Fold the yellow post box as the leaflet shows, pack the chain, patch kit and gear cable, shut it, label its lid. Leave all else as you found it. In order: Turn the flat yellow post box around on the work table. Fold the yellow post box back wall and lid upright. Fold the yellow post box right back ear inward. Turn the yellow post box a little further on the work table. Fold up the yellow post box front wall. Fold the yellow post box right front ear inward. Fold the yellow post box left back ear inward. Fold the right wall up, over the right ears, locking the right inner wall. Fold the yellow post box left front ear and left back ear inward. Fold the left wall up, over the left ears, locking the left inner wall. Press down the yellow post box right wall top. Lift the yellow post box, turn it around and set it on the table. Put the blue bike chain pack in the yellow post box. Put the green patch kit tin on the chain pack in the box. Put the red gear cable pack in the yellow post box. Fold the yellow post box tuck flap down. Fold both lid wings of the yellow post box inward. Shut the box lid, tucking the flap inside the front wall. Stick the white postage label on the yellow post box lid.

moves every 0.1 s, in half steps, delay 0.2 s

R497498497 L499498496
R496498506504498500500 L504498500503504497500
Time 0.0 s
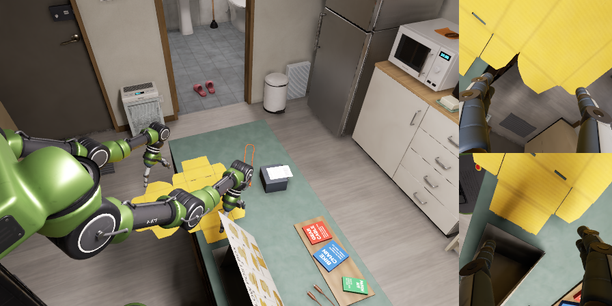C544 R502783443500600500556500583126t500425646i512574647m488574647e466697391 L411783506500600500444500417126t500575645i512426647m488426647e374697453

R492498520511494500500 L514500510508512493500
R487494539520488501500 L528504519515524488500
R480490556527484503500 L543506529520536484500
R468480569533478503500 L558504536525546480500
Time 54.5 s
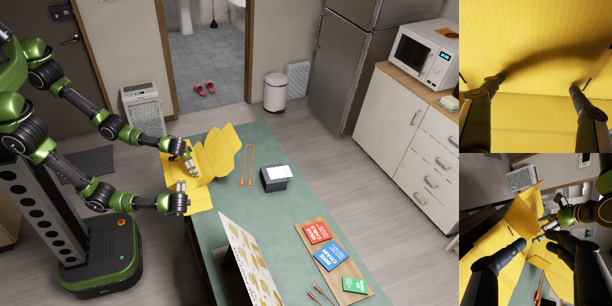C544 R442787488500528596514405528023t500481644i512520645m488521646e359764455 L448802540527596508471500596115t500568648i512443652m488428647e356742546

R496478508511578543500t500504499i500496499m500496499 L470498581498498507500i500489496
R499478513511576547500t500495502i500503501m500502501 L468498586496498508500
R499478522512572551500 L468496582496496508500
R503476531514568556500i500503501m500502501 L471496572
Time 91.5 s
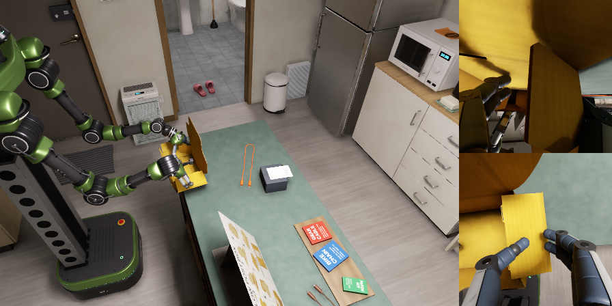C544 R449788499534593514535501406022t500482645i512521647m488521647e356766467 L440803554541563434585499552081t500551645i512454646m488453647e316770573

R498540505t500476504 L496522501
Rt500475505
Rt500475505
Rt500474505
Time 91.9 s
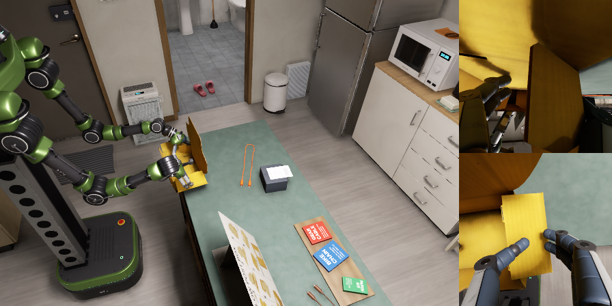C544 R449788499534593514535502406022t500481644i512521647m488521647e356766467 L440803554541563434585499552081t500551645i512454646m488453647e316770573

R496538508t500471504i500503500m500503500
R496522506498500501500t500460502i500511500m500511500 L496524501
R496502501502498499500t500449498i500519500m500519500 L496528501
R493484492513500495500t500440493i500525500m500524500 L496530501
R489470483524506489500m500519499 L494532502
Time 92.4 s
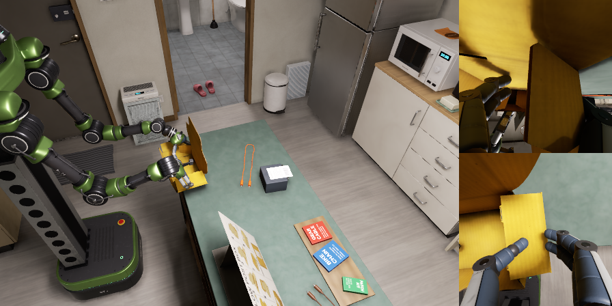C544 R449788498534593515535502406036t500474645i512527647m488527647e356766466 L440803554541563434585499552081t500551645i512454646m488453647e316770573

R489466466537516484500t500485495m500511499
R485478454545524483500t500518504
R484494451550530486500t500526506m500502500
R482504451553534487500t500522505
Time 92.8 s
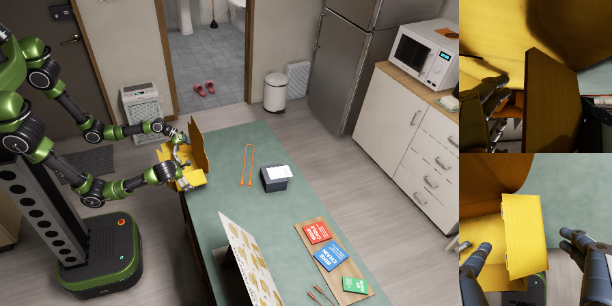C544 R447783494542586530530518406104t500427641i512548647m488548646e349769462 L440803554541563434585500552081t500550645i512451645m488453647e317770573

R481508460552536498500
R476514470550538509500t500505501
R476518481547538523500
R474524488543536531500
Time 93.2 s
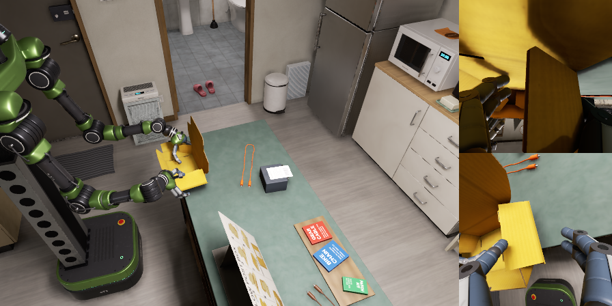C544 R444783487552573545511546412083t500448645i512549647m488549646e335773460 L440803554541563434585500552081t500550645i512452645m488453647e317770573

R473524491542534533500
R472524493543534535500
R471524491543534535500
R474524493542534533500
